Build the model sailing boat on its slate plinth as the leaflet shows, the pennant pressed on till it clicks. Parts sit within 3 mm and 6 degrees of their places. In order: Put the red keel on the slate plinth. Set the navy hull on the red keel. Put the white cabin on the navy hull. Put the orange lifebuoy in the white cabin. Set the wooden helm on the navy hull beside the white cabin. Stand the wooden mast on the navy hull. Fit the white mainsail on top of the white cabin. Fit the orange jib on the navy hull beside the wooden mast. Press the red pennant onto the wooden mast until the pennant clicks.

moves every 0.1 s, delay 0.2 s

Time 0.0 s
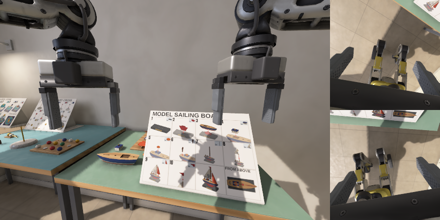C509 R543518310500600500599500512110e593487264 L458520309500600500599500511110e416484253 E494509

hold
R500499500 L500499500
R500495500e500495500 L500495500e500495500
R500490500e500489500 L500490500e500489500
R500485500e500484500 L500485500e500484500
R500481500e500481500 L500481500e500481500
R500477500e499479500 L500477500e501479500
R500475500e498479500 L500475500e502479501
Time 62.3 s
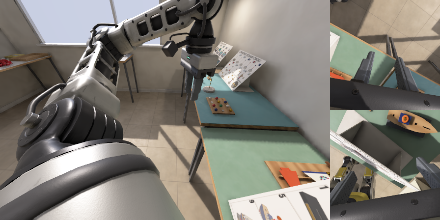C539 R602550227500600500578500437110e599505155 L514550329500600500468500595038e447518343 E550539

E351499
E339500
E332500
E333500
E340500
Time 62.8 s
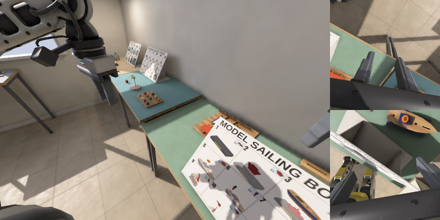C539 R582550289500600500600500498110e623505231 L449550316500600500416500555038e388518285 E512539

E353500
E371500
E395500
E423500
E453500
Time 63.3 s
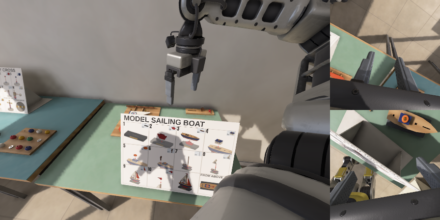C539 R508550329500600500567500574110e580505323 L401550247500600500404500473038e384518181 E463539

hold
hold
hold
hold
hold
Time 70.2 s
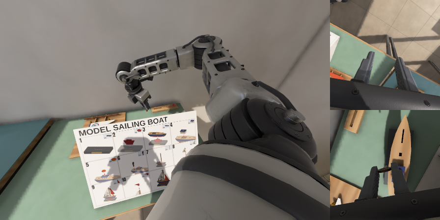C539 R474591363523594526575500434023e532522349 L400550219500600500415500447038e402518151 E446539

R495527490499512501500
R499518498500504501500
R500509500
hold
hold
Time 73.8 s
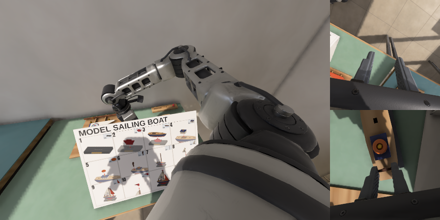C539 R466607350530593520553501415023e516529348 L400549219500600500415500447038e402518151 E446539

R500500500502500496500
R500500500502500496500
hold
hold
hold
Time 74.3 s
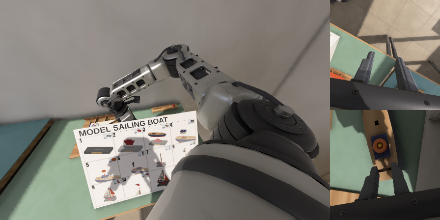C539 R466607350537590525554501416023e511528347 L400550219500600500415500447038e402518151 E446539

R501501500
R501502500
R500504500
R500504501
R500504500
R500503500
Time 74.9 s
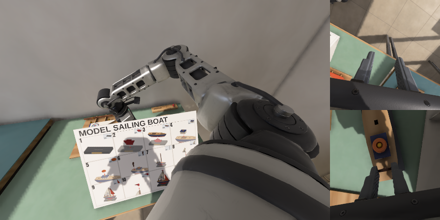C539 R466608350537590524553501416023e511528347 L400550219500600500415500447038e402518151 E446539

R500502500
R500502500
hold
hold
R500501500500500500510
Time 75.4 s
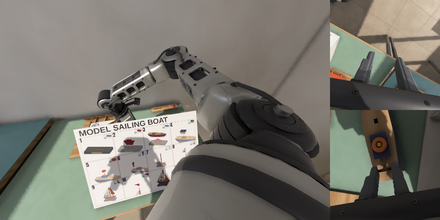C539 R466609351537590525554501416023e511529347 L400550219500600500415500447038e402518151 E446539

hold
R500499500
R500491500
R501482499
R502468497498500502500
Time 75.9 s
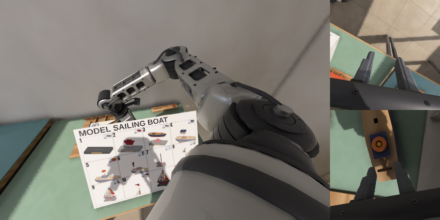C539 R466609350537590525554501416033e510529346 L400550219500600500415500447038e402518151 E446539

R503456494497500505500
R505448490495499508500
R507444488494499509500
R507442487493499509500e532481499
R507442487493499509500e529482497
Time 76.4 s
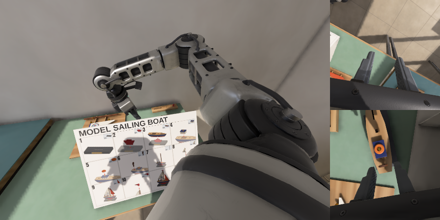C539 R468587347528594520554501416033e520521348 L400550219500600500415500447038e402518151 E446539

R507443487493499509500e525484496
R508445486493499509500e523486495
R513455479493498509500e524493496
R518468473493499508500e526500497
R520483472495499507500e525504497
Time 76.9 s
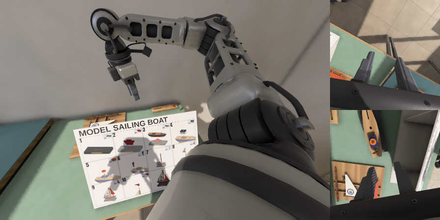C539 R472555339510599507556501417033e536512346 L400550219500600500415500447038e402518151 E446539

R518495476496499505500e521507498
R510500486e511504499
hold
hold
R500501500
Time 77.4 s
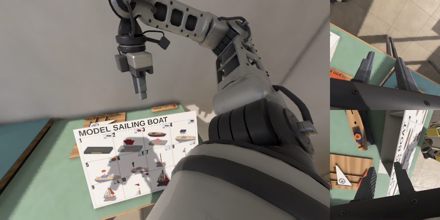C539 R480549328500600500558500418033e548513345 L400549219500600500415500447038e402518151 E446539

B500500499
B500500494
B500500484
B500500472
L500500501 B500500461
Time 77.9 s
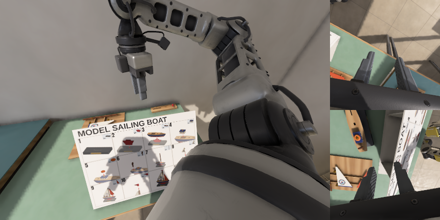C539 R481549328500600500558500418033e547513345 L400550219500600500415500447038e403518150 E447539

B500500452
L500500501 B500500443
R501500500500501500500 B500500435
B500500430
B500500426
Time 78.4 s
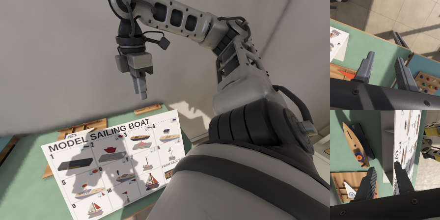C539 R481549328500600500557500418033e545513346 L400550219500600500415500447038e404518148 E447539

B500500424
B500500423
B500500425
B500500428
R500500500 B500500433
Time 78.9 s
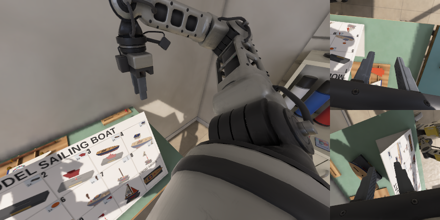C539 R481549328500600500557500418033e545513346 L400550219500600500415500447038e404518148 E446539

L500500500 B500500440
B500500448
B500500457
B500500467
R499500500 L500500499 B500500478
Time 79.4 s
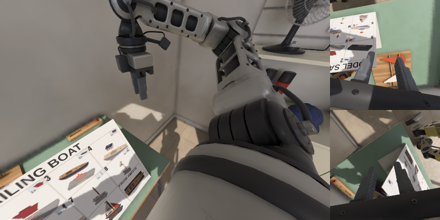C539 R481549328500600500557500418033e546513345 L400550219500600500415500447038e403518149 E446539

B500500490
R499500499500499500500 L500500499 B506500498
B520500500
B534500500
B540500500
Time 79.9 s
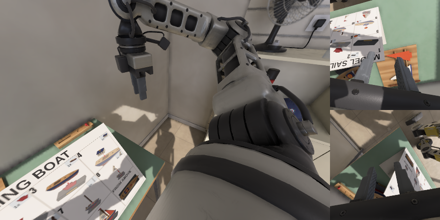C539 R480549328500600500558500418033e548513345 L400549219500600500415500447038e402518151 E446539

B535500500
R501499499 B521500500
hold
hold
hold
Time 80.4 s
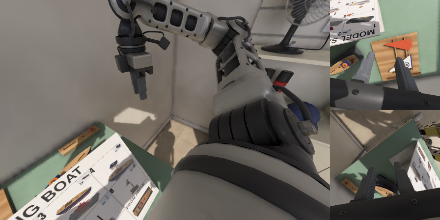C539 R481549328501600500557500418033e549513344 L400550219500600500415500447038e403518150 E447539

hold
hold
hold
hold
E507500
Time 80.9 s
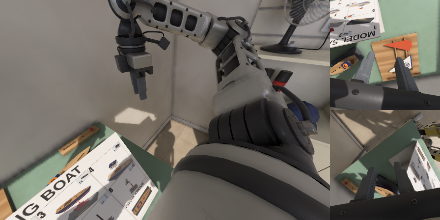C539 R480549328500600500558500418033e548513345 L400550219500600500415500447038e402518151 E446539

E527501
E557503
E590506
E618508
E639509
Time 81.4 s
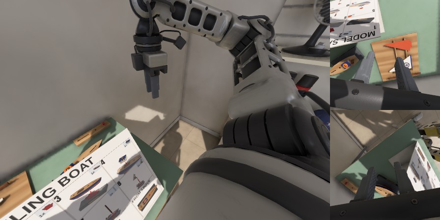C539 R495549330500600500545500411033e564513337 L400549234500600500408500460038e392518166 E455539

E649509
E648509
E635509
E613508
E582506
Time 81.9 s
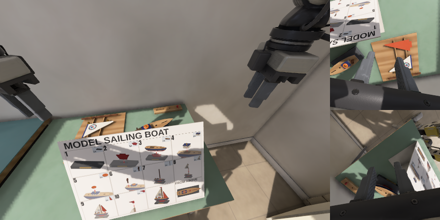C542 R566548306500600500471500404033e621512264 L431548302500600500406500534038e378517259 E498542

E548503
hold
hold
hold
hold
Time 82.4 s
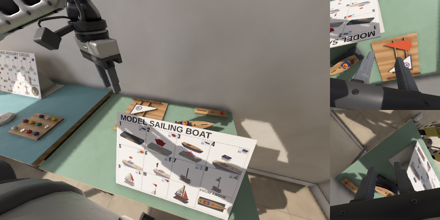C544 R589548279500600500439500421033e625512219 L461548323500600500424500565038e397516300 E519544

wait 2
L501504504501502501491
L502509510501504501500
L504517519502508502500
L505526526504512504500
L507533534505515505500
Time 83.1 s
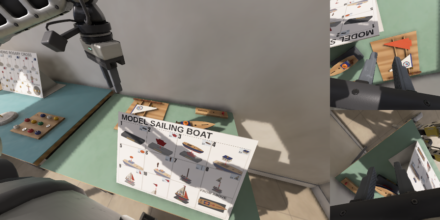C544 R589548278500600500439500421033e625512219 L462550325499600501426499568029e397517302 E519544

L509537540506517504500
L510538542507518504500
L509539543508518504500e515508513
L510539543508518503500
L510538543508518503500
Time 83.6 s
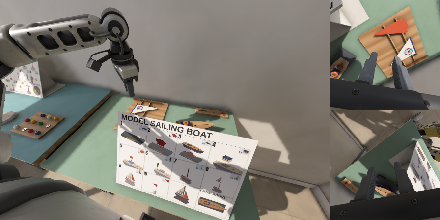C544 R589548278500600500439500421033e625511219 L467570346492599513452485587029e406522310 E519544

L511538543509518502500
L511539543509518501500
L511539543509518501500
L512538543509519501500
L512538542509519500500
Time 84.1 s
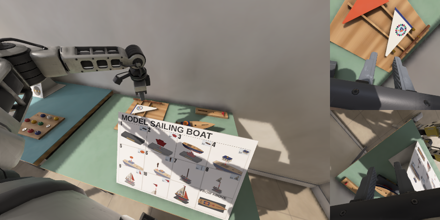C544 R589548278500600500439500421033e625512219 L472589367494596528481471594029e413528315 E519544

L512537541508518499500
L510533537507516498500
L509527531507513498500
L507519522505509499500
L504511513503505499500
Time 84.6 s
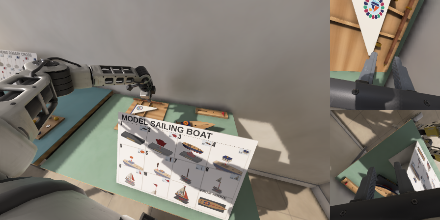C544 R589548278500600500439500421033e625512219 L478610390506591542513458590029e424539320 E519544

L502504506502502499500
hold
L500499501
hold
L500500501
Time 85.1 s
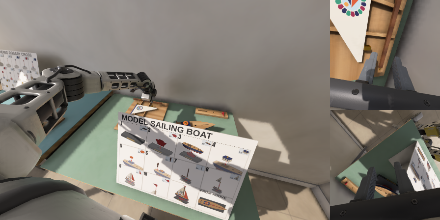C544 R589548278500600500439500421033e625512219 L480616396511588546521453586029e428544321 E519544

L502505502500501500500
L505511505
L505517508500501500500
L505520510
L504520510500501500500
L503519509
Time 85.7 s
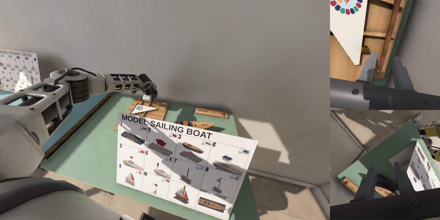C544 R589548278500600500439500421033e625512219 L481620399511588545522453585029e432547321 E519544

L502514507
L501508504
L500504502
hold
hold
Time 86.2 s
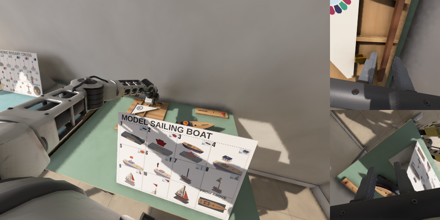C544 R589548278500600500439500421033e625512219 L483628403512588545523453585029e440552322 E519544

L500504500500500500471
hold
hold
hold
hold
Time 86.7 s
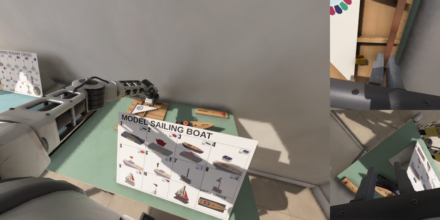C544 R589548278500600500439500421033e625512219 L483629403512588545523453585008e441553321 E519544

L499499501
hold
hold
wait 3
L500500499
hold
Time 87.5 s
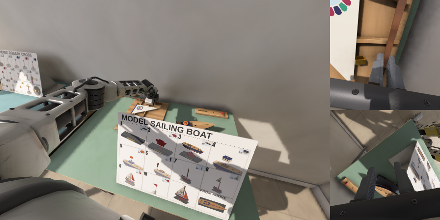C544 R589548278500600500439500421033e625512219 L483629403512588545523453585008e441553321 E519544

hold
L500500500
hold
R499500501500500500507 L500499500
R496501503501497499500 L501494499500501499500
R492501508502494497500 L504486496499503498500
R484502515504488494500 L513475485497509494500
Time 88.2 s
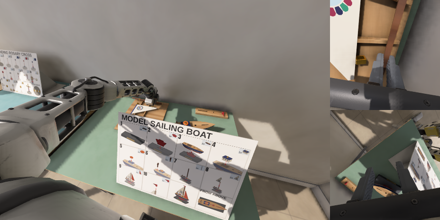C544 R589548279500600500439500421040e625512219 L483628403512588545523453585008e440553321 E519544

R476503523506483492500 L522466472495515489500e468481498
R469503530508478490500 L527460465493519486500
R464503534510475489500 L530458461491521486500
R461504537512473490500e482485535 L531457460490522487500
R460504538514473492500e482488531 L530457460489522487500
